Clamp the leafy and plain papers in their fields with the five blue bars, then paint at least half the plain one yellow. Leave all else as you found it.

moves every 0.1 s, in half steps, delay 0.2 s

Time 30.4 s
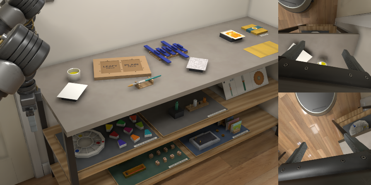C533 R405684479500600500468500595110e431588427 L375680590500600500468500595110e400592535

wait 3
Re503498503 Le503498503
Re505496507 Le504496505
R500502500e505494509 L500502500e506494506
Re505492509 Le507494508
Re506490511 Le507492508
Re507490512 Le508492510
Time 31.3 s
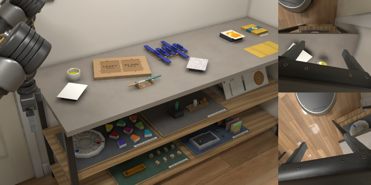C533 R405684479500600500468500595110e432587429 L375680590500600500468500595110e401590536

Re507490512 Le510490511
Re507490514 Le510490511
Re510490516 Le511490513
Re510488516 Le512488515
Re509486518 Le512488515
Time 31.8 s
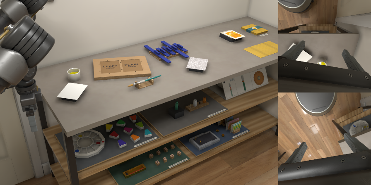C533 R405684479500600500468500595110e434584432 L375680590500600500468500595110e404588539

Re509488518 Le510488516
Re509488518 Le510488516
Re509488518 Le510488516
Re507488519 Le512490515
Re507490519 Le510490516
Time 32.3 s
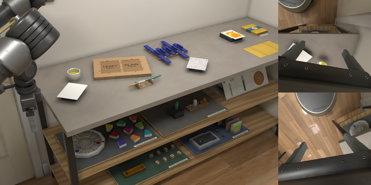C533 R405684479500600500468500595110e436581437 L375680590500600500468500595110e407584544

Re509490518 Le510492516
Re509490518 Le510492516
Re507490519 Le510492516
Re506490517 Le508490516
Re506492517 Le507492514
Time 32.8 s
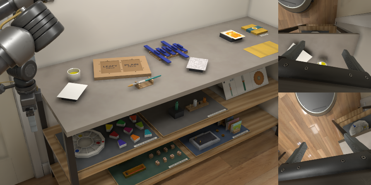C533 R405684479500600500468500595110e438578442 L375680590500600500468500595110e410582548

Re505492515 Le507492514
Re504492516 Le507492512
Re503492514 Le507494512
Re503492514 Le506494511
Re503494514 Le506494511
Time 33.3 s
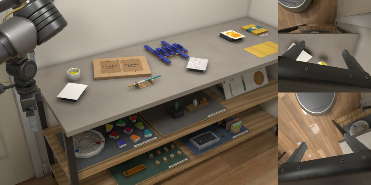C533 R405684479500600500468500595110e439575446 L375680590500600500468500595110e411580552

Re505494513 Le506494511
Re502494512 Le503494509
Re502494510 Le503494508
Re502494510 L500498500e503494508
Re502494510 Le503494508
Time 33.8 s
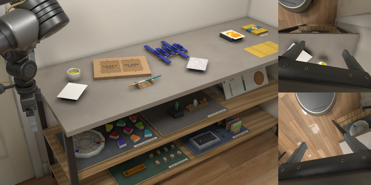C533 R405684479500600500468500595110e440574450 L375680590500600500468500595110e413578555

Re501494508 Le502496506
Re502496506 Le501496504
R499498498e501496504 Le501496504
Re501496504 Le501496502
hold
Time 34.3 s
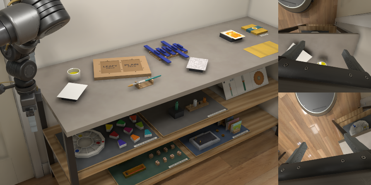C533 R405684479500600500468500595110e441573452 L375680590500600500468500595110e413577556

Re499498503 Le500498500
R500498500
Re501496502 Le500496500
L499498498
hold
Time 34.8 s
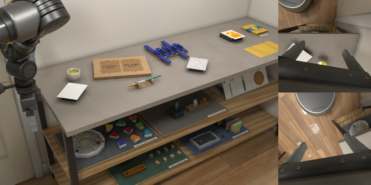C533 R405684479500600500468500595110e441572452 L375680590500600500468500595110e413577557

hold
hold
B500500499
B501500493
B503500483
B506500472
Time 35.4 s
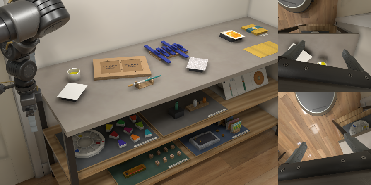C533 R405684479500600500469500595110e441572452 L376680590500600500469500595110e414576556

R503500497 L506498498 B508500462
B509500452
B510499444
L501498497 B512499438
B513499432
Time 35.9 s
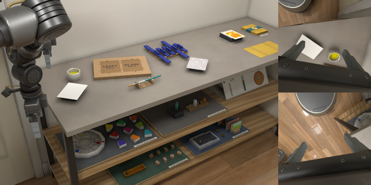C533 R414684468500600500484500599110e445572436 L403680582500600500484500599110e435576543

R501500497 B514499428
B515499424
B516499422
B516499420
B515499423
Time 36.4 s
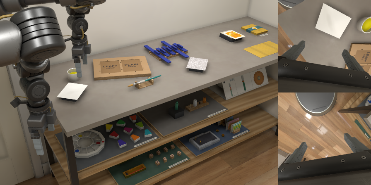C533 R426684446500600500512500599110e446572407 L446680559500600500512500599110e466576513

B514499424
B513499429
B513499435
B512499442
B510499449
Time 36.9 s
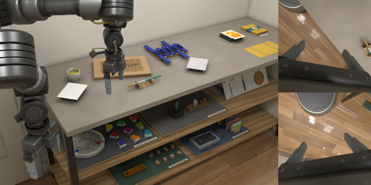C533 R430684422500600500539500592110e439572379 L481679525500600500539500592110e488576475

B508499457
B506499467
R499498503 L497500503 B505500477
B503500487
L499500504
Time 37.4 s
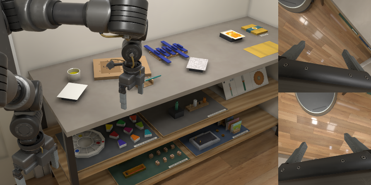C533 R430684409500600500553500585110e432572365 L496679503500600500553500585110e494576452

B503500503
R499500503 B508500507
B513500512
B517500515
B521500519
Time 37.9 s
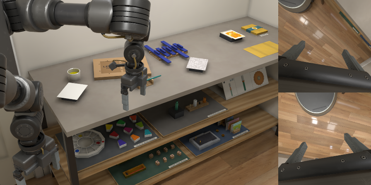C533 R433684409500600500552500586110e435572364 L497679503500600500552500585110e497576452

B525500523
L499500503 B529500527
R501498502 B533501530
B538501534
B542501535
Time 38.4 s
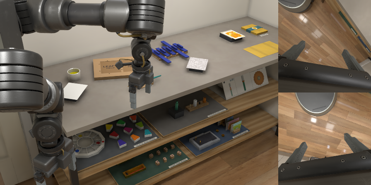C533 R448684408500600500544500590110e454572364 L504679508500600500544500590110e509576457

B545501538
B547502542
L498500501 B552502546
B554502546
B558503549
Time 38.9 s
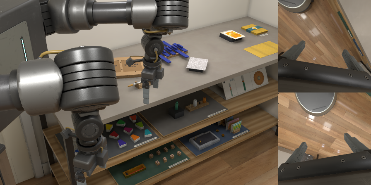C533 R475684410500600500530500595110e487572367 L515679517500600500530500595110e527576468

B561503553
B564503554
L501500502 B566504555
B566504557
R499500503 B569504557
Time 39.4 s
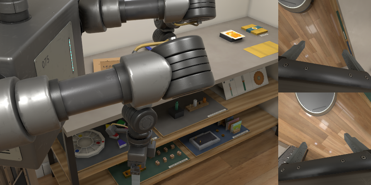C533 R509684418500600500510500599110e530572379 L527679532500600500511500599110e548576486

B570504557
B571504559
B572505560
B574505561
B575505561
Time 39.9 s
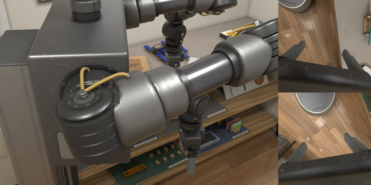C533 R545684437500600500487500599110e574572404 L537679551500600500488500599110e568576512

B574505561
B574505561
B574505560
B573505560
B573505560
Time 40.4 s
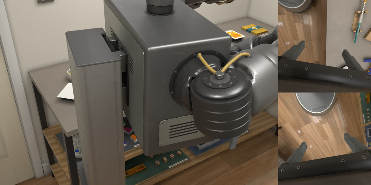C533 R578684465500600500464500593110e615572439 L542679574500600500464500593110e582576543

B571504558
B570504556
B568504557
L497500499 B567504556
B565504554
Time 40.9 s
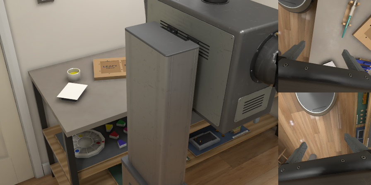C533 R603684498500600500443500582110e644572482 L543679596500600500443500582110e588576575

B563504551
B560504548
B557503545
B554503543
B551503540
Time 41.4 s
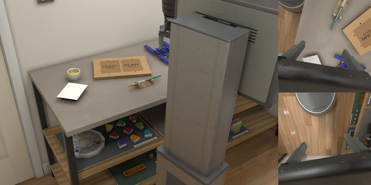C533 R617684532500600500428500569110e660572524 L538680615500600500428500569110e587576604

B548502537
L500500500 B544502532
B542502532
B537501528
B534501523
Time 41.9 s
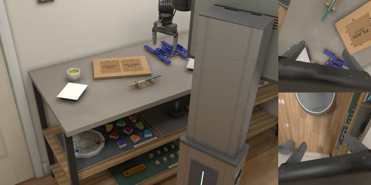C533 R622684559500600500418500557110e667572558 L531680628500600500418500557110e582576625

B530501521
B526501518
R501500497 L503500501 B521500513
L502498499 B517500510
B513500509
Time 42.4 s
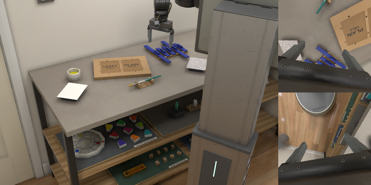C533 R624684575500600500413500549110e669572578 L528680637500600500413500549110e579576638

B508500507
B504500504
hold
hold
hold
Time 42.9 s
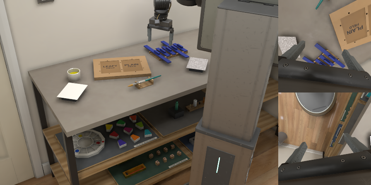C533 R625684579500600500412500548110e670572583 L528680639500600500412500548110e578576641

hold
hold
hold
hold
hold
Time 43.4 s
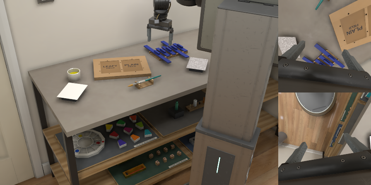C533 R625684579500600500412500547110e669572583 L527680639500600500412500548110e578576641

hold
L492500495500506500500
L481502490500514500500
L469504484500524500500
L461506480500530500500
L458506477500532500500
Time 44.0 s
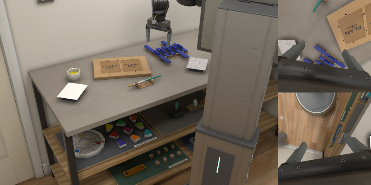C533 R625684579500600500412500547110e669572583 L523680636500600500417500556110e574578642

L455506476500534500500
L454506474500536500500
L455506476500536500500
L455506476500534500500
L455506476500534500500
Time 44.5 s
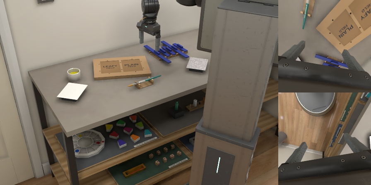C533 R625684579500600500412500547110e669572583 L511682630500600500440500580110e561582645

L455506476501534502500
L454506474501534502500
L456506473500536500500
L456506473500536500500
L454506474500534500500
